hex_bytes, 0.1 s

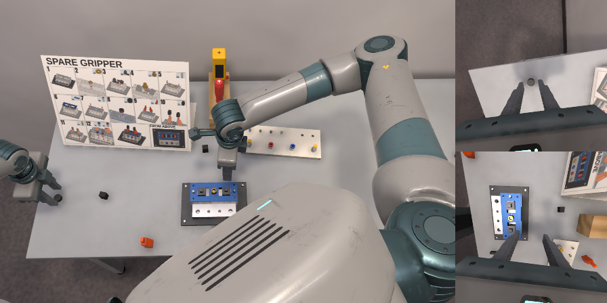R 11 942 422, 0 100 0, 9 0 100, 64. L -508 1017 358, 0 100 0, -2 0 100, 39. Base. Camera 1053, 1 90 44, 100 -1 0

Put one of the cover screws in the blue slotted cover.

7838FF8258077FC860945800800800800800800B11800800800
